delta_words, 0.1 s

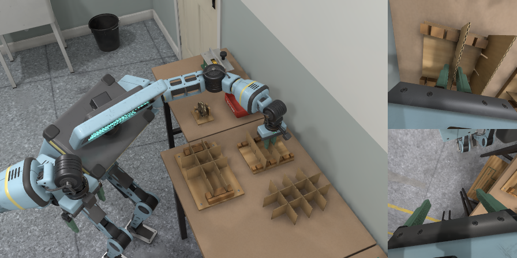R -359 990 573, 0 100 0, 51 0 86, 110. L 270 1271 1048, 0 100 0, -93 0 -36, 18. Base. Camera 1323, -3 74 67, 100 4 0

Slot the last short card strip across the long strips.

R right 0 L down 8 B500500500
